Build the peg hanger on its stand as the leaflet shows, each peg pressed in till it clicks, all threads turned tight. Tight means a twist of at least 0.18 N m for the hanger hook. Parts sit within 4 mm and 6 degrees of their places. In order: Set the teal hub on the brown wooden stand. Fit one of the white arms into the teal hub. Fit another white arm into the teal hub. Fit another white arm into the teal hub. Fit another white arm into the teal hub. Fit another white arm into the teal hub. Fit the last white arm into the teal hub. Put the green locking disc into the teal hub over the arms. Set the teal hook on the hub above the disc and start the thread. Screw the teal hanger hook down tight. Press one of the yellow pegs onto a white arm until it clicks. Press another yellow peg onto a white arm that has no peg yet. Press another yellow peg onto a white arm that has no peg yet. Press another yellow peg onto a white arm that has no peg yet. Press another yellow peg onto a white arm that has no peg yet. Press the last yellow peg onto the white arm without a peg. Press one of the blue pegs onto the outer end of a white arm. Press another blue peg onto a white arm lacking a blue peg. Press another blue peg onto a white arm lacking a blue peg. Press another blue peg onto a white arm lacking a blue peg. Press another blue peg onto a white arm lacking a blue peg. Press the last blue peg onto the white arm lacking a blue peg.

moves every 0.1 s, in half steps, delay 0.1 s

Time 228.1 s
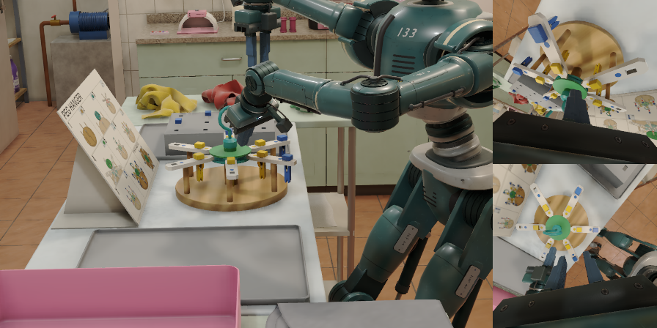C519 R504606728500600499571501570032e513569800 L497643703471580552415503448000e558599613

R434548607503528501500 L520502509461534559500
R434546607500528500500 L521504508457534556500
R436546606500528500500 L520502509455532553500e489472513
R435546605500528500500 L520500509452530552500e485472518
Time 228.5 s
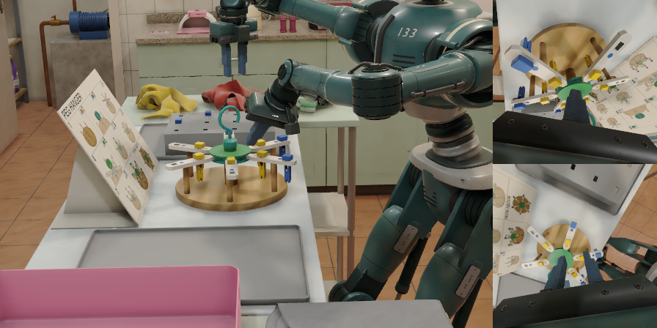C519 R489616751500600499584500553032e520579817 L502644705448577538415453477000e558593614

R433546606503526501500 L520498509449530552500e480474529
R433546606503526501500 L520496509451526546500e477478532
R433548606501528502500 L515498505461520535500e481482530
R433548606500528500500 L509498504474512523500
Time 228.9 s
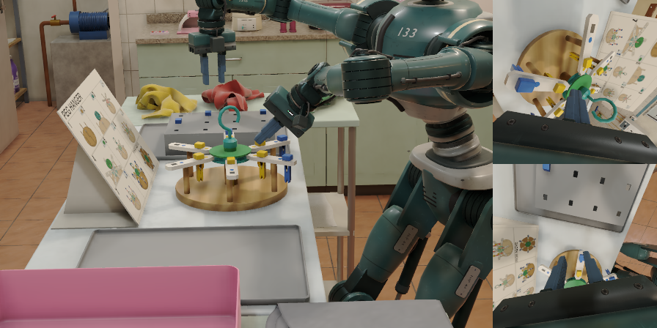C519 R475627774500600500594500535032e527585826 L506644706429566525435426513000e554589620

R435546605500526500500 L504498502487506510500
R433548606501528502500 L501502502495502503500
R433546606501528502500
R434544603501526502500
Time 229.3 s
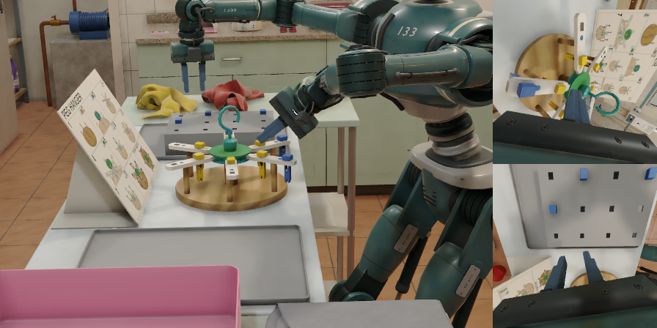C519 R461637797501600500599499515032e528589828 L506643707427564523439423520000e552588622

R438540591501524502500
R449538575501520502500
R467544546501512502500
R482552520501506502500
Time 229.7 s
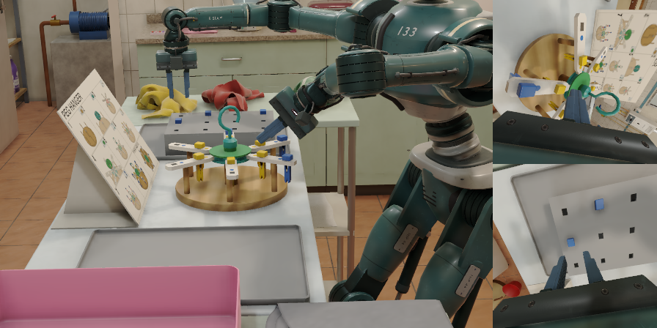C519 R451646814501600500600499500032e525591825 L506643707427564523439423519000e552588622

R492550502
R497538499
R499520498
hold
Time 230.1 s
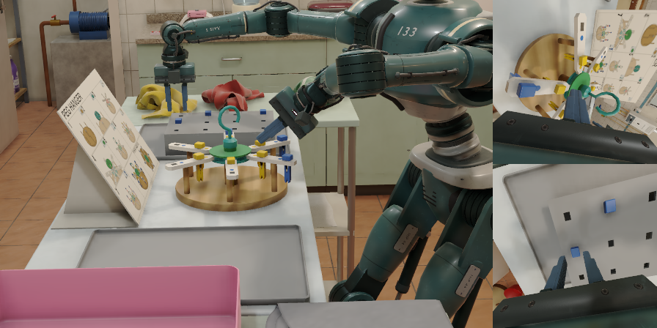C519 R450654814500600500600500499032e524594824 L506643707427564523439423519000e552588622

hold
hold
hold
R500508500 L501506502500498500500
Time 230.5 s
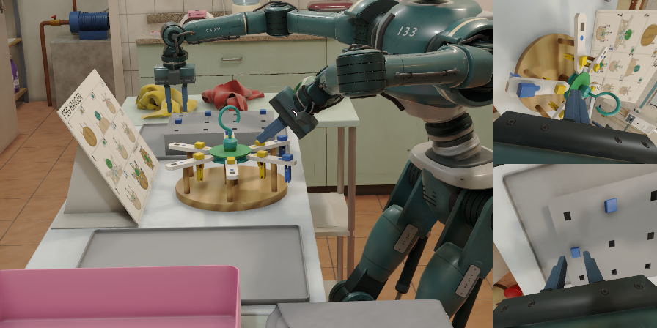C519 R450654814500600500600500499032e524594824 L506643707427564523439423519000e552588622

R502518499 L499512503
R502528499500502500500 L500516504500498500500
R502532499 L501518506500496500500
R502528499 L500518507
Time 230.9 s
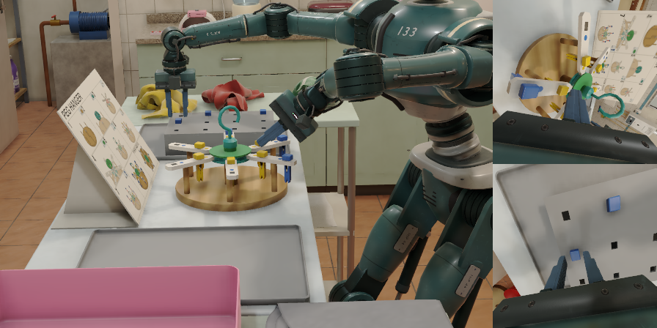C519 R450660814500600500600500498032e524595824 L506647708426564521438423518000e551590624

R500520500 L499514505500498500500
R500512500 L501508502
R500504500500500500468
hold
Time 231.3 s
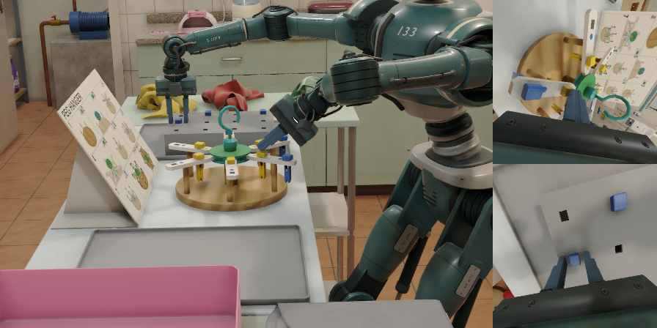C519 R450662814500600501600500498028e524596824 L506649708426564520438423517000e550592625

hold
hold
hold
hold
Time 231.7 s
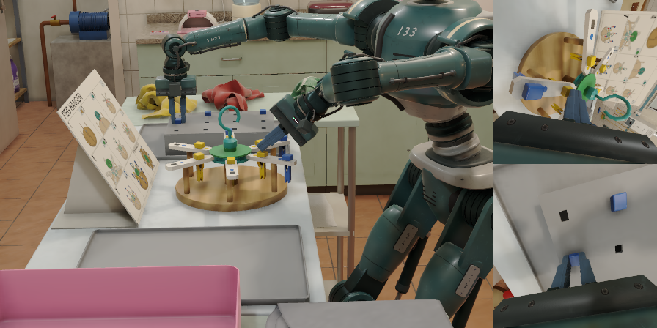C519 R450662814500600501600500498017e524596824 L506649708426564520438423517000e550592625

R500498500
R500486500
R500466500
R500438500
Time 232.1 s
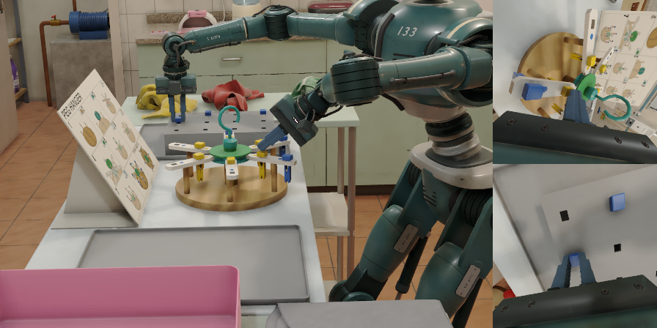C519 R450659814500600500600500498017e524595824 L506649708426564520438423517000e550592625

R502414499
R504404488
R509408469
R517428436500500500500
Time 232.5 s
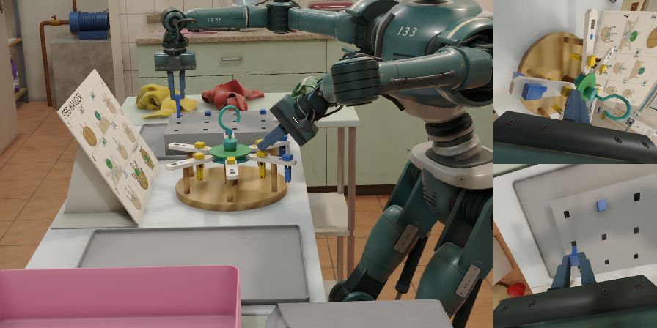C519 R451640811500600500600500499017e525590825 L506648708426564520438423517000e550592625

R527446405e500476496
R534458386
R536462378
R535464376
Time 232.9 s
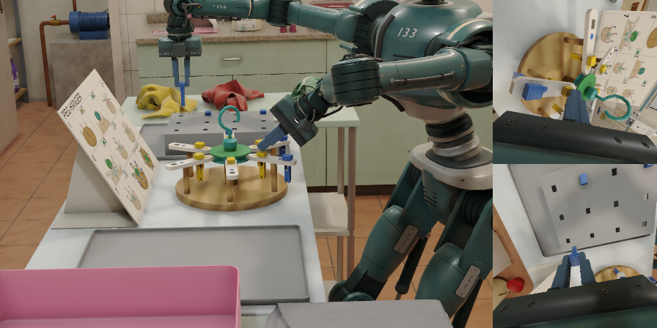C519 R458629788500600501600500499017e523586823 L506648708426564520438423517000e551592625

R537464375500498500500
R537464375
R537464375
R537464375e467470441
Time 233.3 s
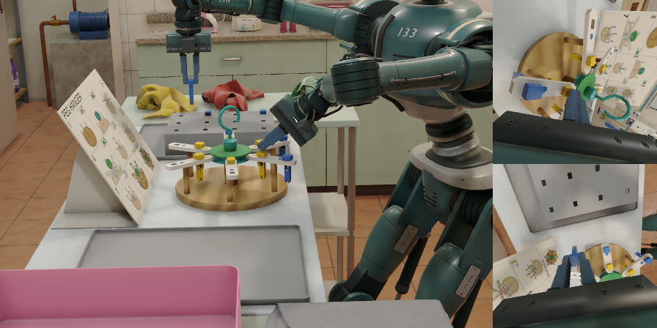C519 R466621761500600501600500500017e517582813 L506648708426564520438423517000e551592625

R537464375498498501500e466470432
R537464375e469470425
R537464375e471470417
R535464376e476468410
